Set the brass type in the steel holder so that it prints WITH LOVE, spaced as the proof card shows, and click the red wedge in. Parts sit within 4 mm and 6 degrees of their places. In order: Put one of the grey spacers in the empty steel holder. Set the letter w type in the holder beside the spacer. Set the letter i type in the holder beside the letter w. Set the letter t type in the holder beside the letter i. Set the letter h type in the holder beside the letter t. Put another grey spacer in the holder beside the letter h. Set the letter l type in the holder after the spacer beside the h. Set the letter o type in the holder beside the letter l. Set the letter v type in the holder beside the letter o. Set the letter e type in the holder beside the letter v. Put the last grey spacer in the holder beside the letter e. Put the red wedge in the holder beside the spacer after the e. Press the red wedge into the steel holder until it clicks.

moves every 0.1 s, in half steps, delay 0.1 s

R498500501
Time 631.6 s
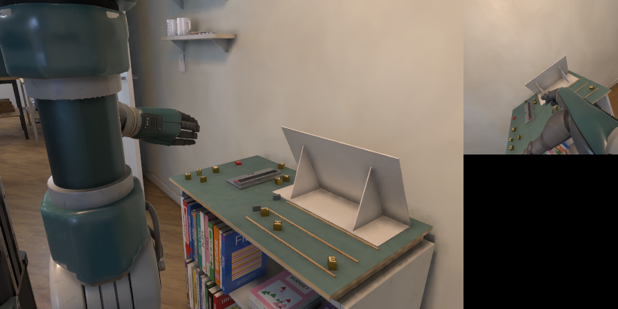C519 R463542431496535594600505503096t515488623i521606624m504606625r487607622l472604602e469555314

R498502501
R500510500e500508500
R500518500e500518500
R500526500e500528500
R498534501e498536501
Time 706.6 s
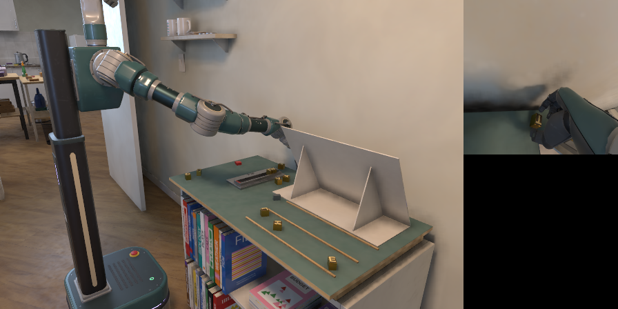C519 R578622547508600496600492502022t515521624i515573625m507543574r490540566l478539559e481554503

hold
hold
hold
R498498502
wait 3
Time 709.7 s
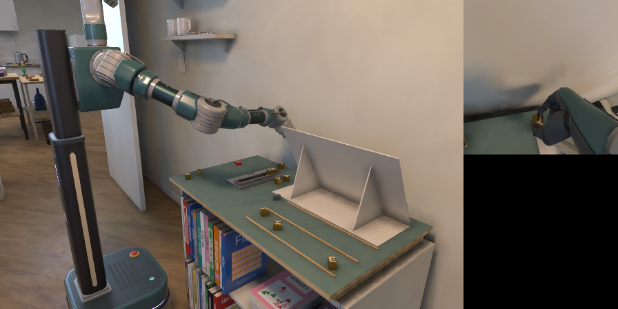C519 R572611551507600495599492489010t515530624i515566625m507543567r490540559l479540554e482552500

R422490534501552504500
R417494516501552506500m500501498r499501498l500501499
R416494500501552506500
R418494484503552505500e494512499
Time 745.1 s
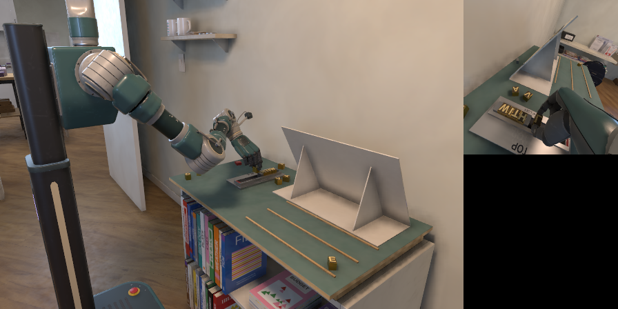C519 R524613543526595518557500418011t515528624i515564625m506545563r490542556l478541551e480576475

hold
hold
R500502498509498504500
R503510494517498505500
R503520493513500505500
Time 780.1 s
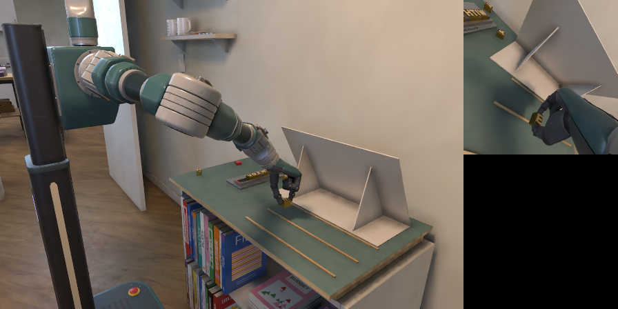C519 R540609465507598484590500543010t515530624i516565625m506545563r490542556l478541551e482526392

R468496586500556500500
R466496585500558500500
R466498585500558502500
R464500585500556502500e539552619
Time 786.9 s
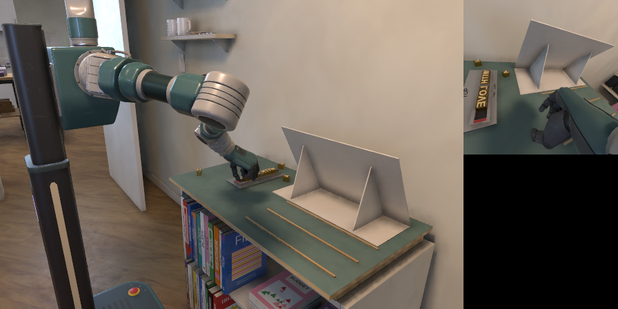C519 R512605496503595531600499492022t515521624i515573625m506543574r490540566l479540559e495526408

hold
hold
R498498500e490514486
Re483530483
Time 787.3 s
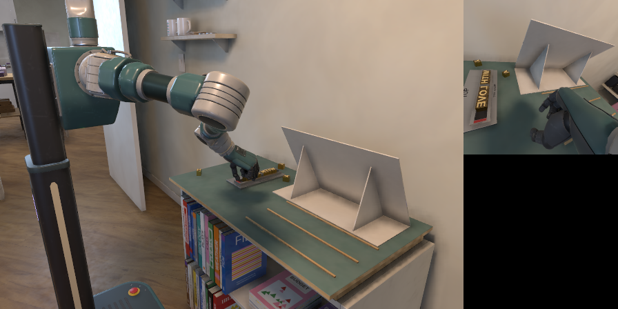C519 R512605496503595531600500492022t515521624i515573625m506543574r490540566l479540559e495526408

Re481532480
Re483530485
Re483528483
Re483528485
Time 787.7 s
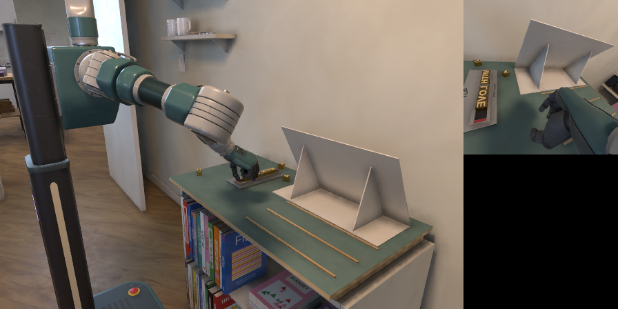C519 R512605496503595531600500492022t515521624i515573625m506543574r490540566l479540559e492532405

R498498500e482528488
Re482528488
Re480530488
Re479532490
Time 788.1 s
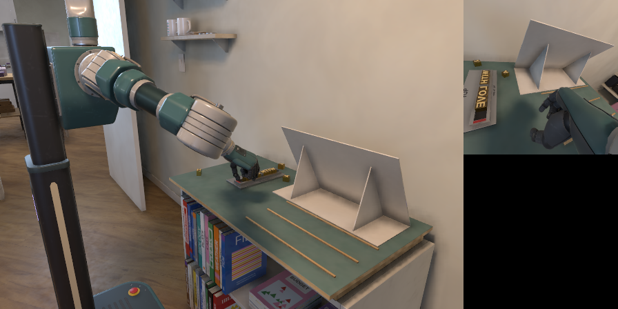C519 R512605496503595531600500492022t515521624i515573625m506543574r490540566l479540559e488539402

Re479530490
Re477534492
Re475538493
Re472540495
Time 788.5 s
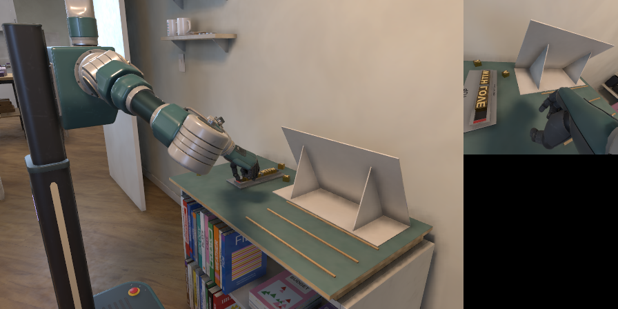C519 R512605496503595531600500492022t515521624i515573625m506543574r490540566l479540559e484546400

Re468544496
Re464548497
Re461552501
R498500502498500500500e458556504
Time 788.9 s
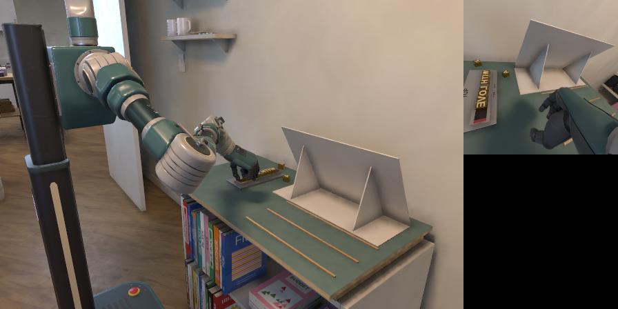C519 R512605496503595531600500492022t515521624i515573625m506543574r490540566l479540559e477556400

Re454560508
Re449562511
Re442566518
Re436568525
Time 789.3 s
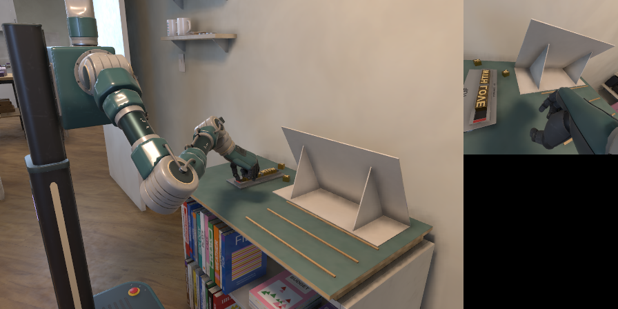C519 R512605496502595531600500492022t515521624i515573625m506543574r490540566l479540559e467569402

Re435566533
Re434564539
R498500500e432562546
Re431560554
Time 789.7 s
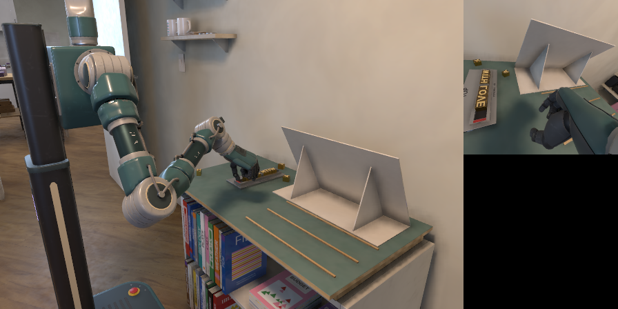C519 R512605496502595531600500492022t515521624i515573625m506543574r490540566l479540559e454583409

R496500499e444546549
Re471522527
hold
hold
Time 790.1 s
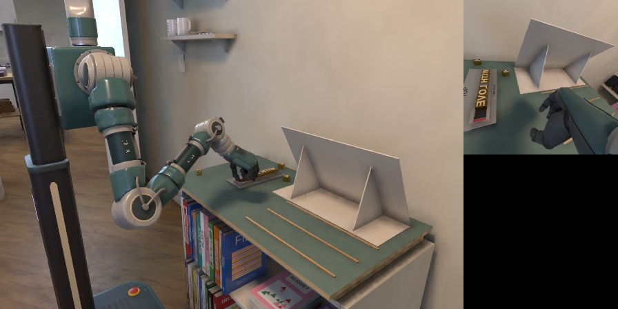C519 R512605496503595531600500492022t515521624i515573625m506543574r490540566l479540559e443592419

hold
R498498500
R497498485500502500500
R496500465500506500500
R496500436502510498500
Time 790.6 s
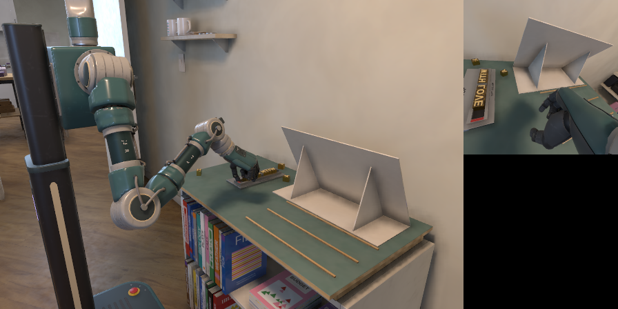C519 R512605493503595531600500491022t515521624i515573625m506543574r490540566l479540559e443592418

R496498412502514498500
R495498393502518498500
R496500387502518500500
R495500385502518500500
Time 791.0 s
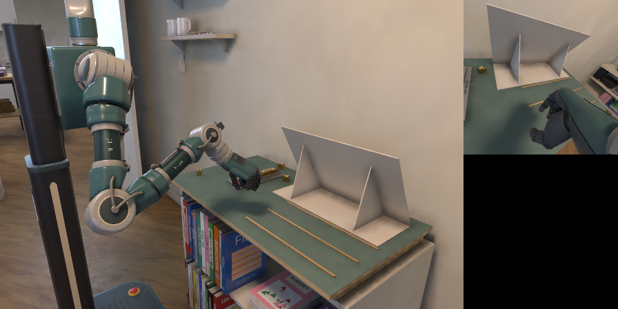C519 R512606473507595532598500479022t515521624i515573625m506543574r490540566l479540559e432587407

R497498384502520498500e428460448
R495500383500520498500
R497500384500520498500
R497500384502520498500
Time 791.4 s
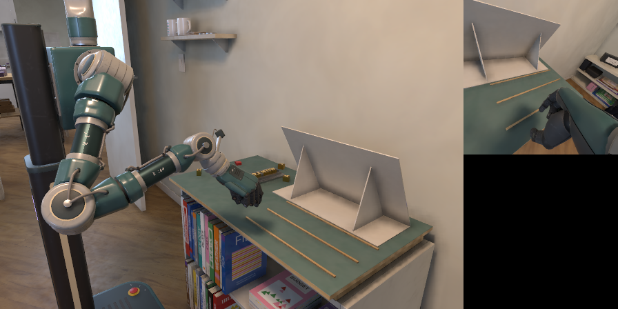C519 R511606448512594532594500466022t515521624i515573625m506543574r490540566l479540559e417579396

R497500384502520500500
R497500384500518500500e451464481
R497500384500518498500e457464482
R497500386502520498500e462468485
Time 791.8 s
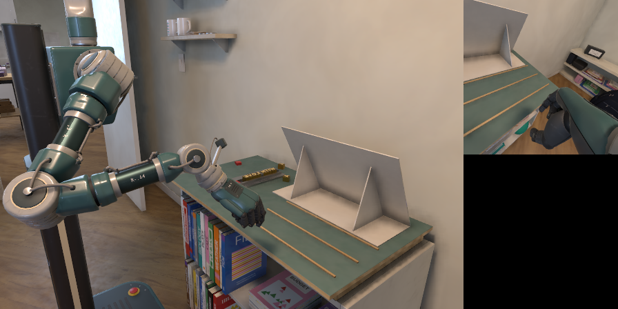C519 R511605422517593531588500453022t515521624i515573625m506543574r490540566l479540559e404572391

R497500386502520498500e471490503
R497500394500518498500e479508514
R497500406500516498500e488504508
R499500431500512500500
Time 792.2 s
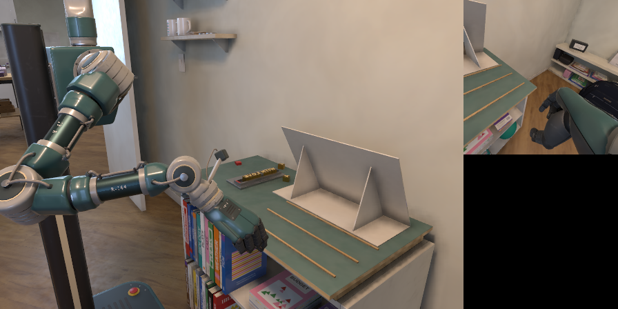C519 R510606398522593530581500441022t515521624i515573625m506543574r490540566l479540559e397569391

R500500455500508500500
R501500482
R501500496498502500500
R500500502
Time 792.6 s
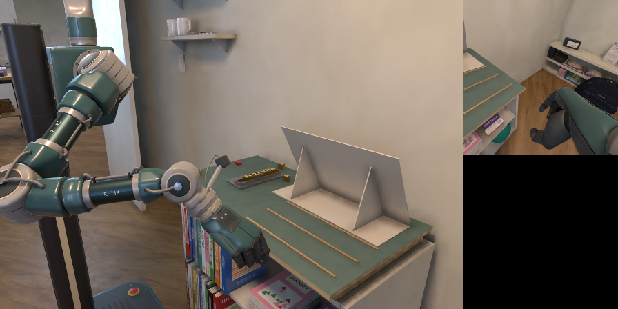C519 R510606390524593530578500438022t515521624i515573625m506543574r490540566l479540559e396568390

hold
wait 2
R501500504
hold
R501500504
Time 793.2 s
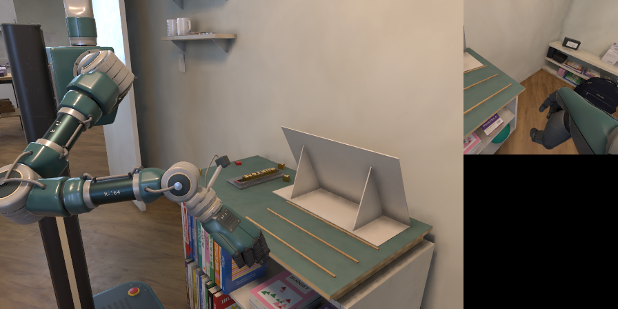C519 R510606390524593529578500437022t515521624i515573625m506543574r490540566l479540559e397568391

hold
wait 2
E491498
E468492
E435483
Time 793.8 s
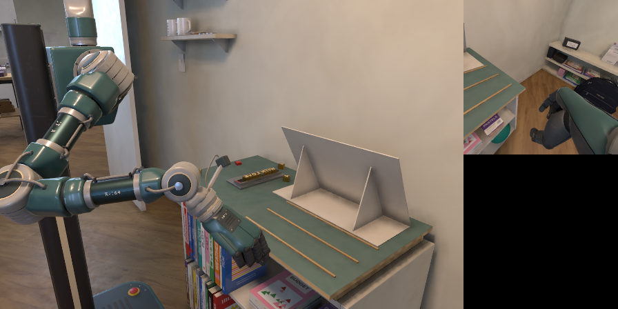C519 R510606390524593529578500437022t515521624i515573625m506543574r490540566l479540559e397568391

E404474
E386468
E385468
E402473
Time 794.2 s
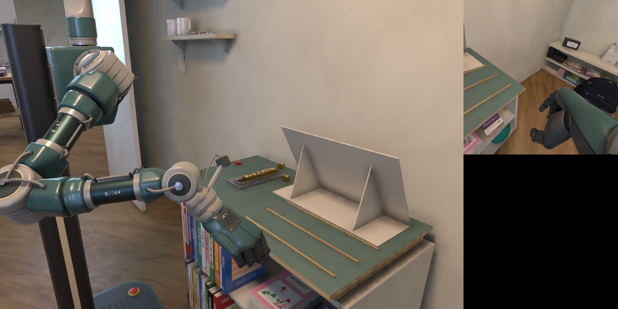C519 R510606390524593529578500437022t515521624i515573625m506543574r490540566l479540559e397568391

E435482
hold
hold
hold
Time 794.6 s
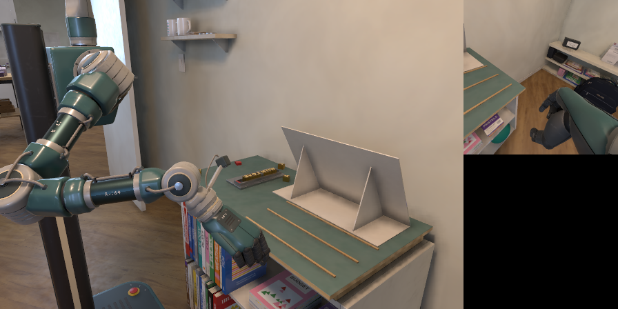C519 R510606390524593529578500437022t515521624i515573625m506543574r490540566l479540559e397568391

hold
hold
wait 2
B501503500
B502510500
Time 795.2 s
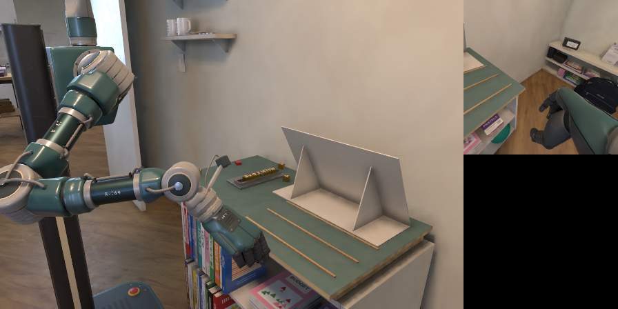C519 R510606390524593529578500437022t515521624i515573625m506543574r490540566l479540559e397568391

B504520500
B505529500
B507537500
B508545500
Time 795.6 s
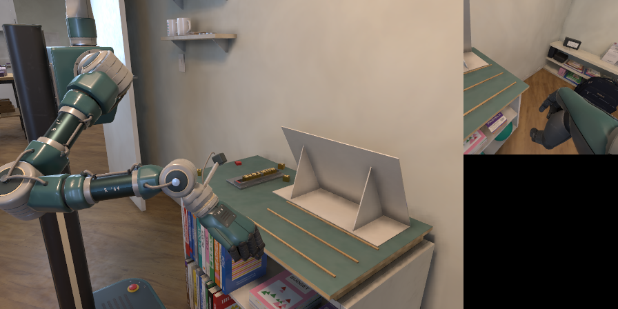C519 R507606397524593529578500437022t515521624i515573625m506543574r490540566l479540559e393568398

B510551500
B511557500
B512561500
B513565500
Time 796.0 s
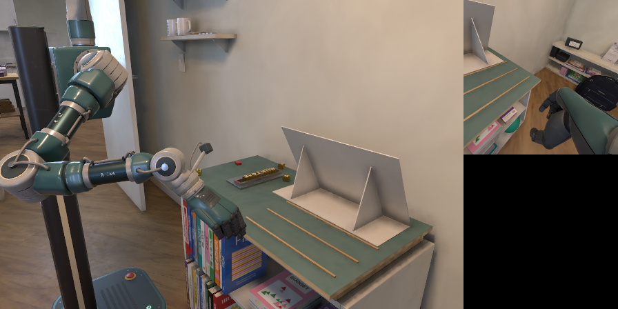C519 R498606416524593529578500437022t515521624i515573625m506543574r490540566l479540559e385568417

B513568500
B514570500
B514570500
B513569500
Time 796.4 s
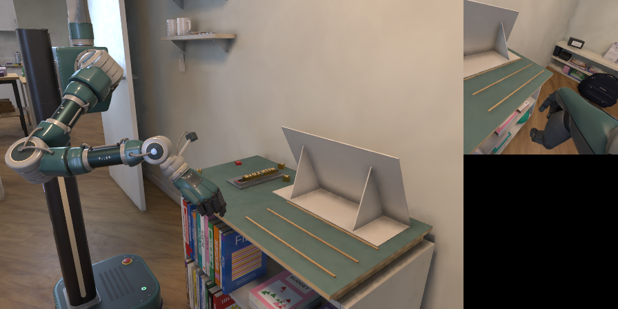C519 R486606443524593529578500437022t515521624i515573625m506543574r490540566l479540559e373568444

B512566500
B512563500
B512559500
B511554500
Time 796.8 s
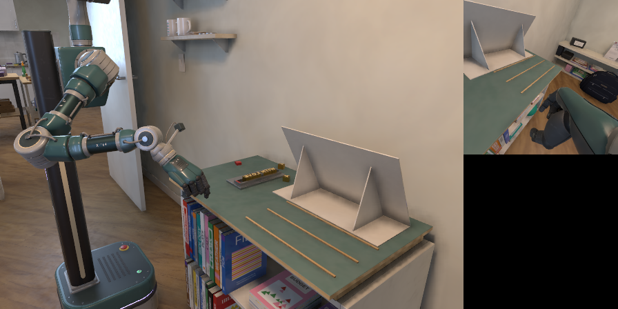C519 R474606470524593529578500437022t515521624i515573625m506543574r490540566l479540559e361568471

B509547499
B507540499
B506532500
B505524501
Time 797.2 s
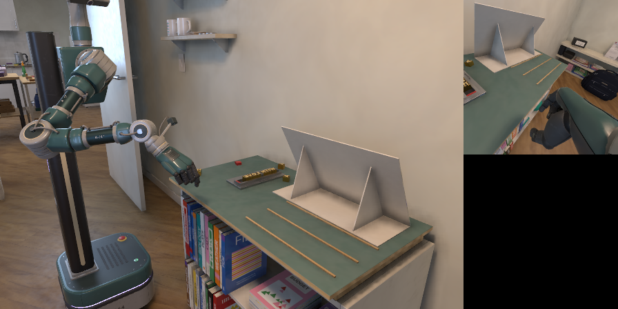C519 R466606489524593529578500437022t515521624i515573625m506543574r490540566l479540559e352568490

B503516500
hold
B504501500
B511499500
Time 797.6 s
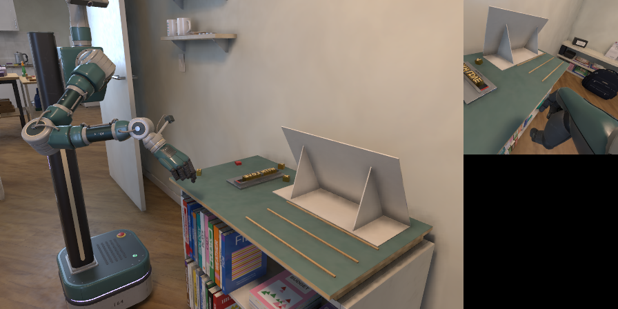C519 R462606497524593529578500437022t515521624i515573625m506543574r490540566l479540559e349568497

B520500500
B529501500
B537502501
B545502501
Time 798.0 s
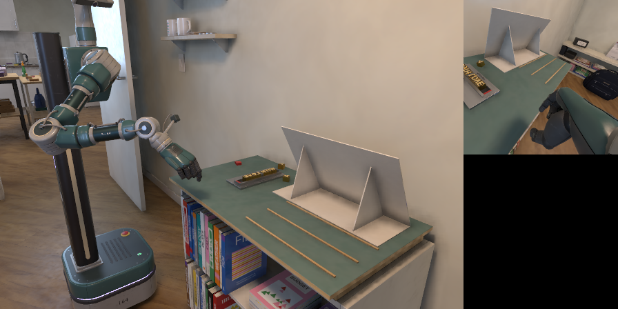C519 R469606500524593529578500437022t515521624i515573625m506543574r490540566l479540559e355568501

B551502500
B556501500
B560501500
B563501501
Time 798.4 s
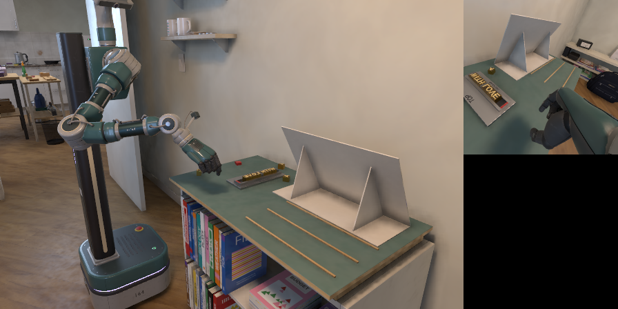C519 R486606513524593529578500437022t515521624i515573625m506543574r490540566l479540559e372568514

B566502501
B567502501
B567501500
B566501500
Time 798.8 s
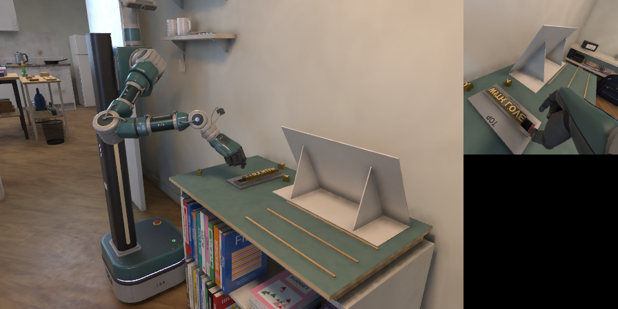C519 R508606530524593529578500437022t515521624i515573625m506543574r490540566l479540559e395568531

B564501500
B561501500
B556501500
B551502501
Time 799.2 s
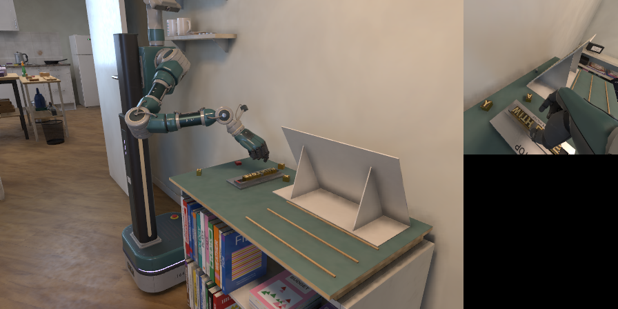C519 R531606547524593529578500437022t515521624i515573625m506543574r490540566l479540559e417568547

B545502501
R498498501 B538501500
B530500500
B521500500
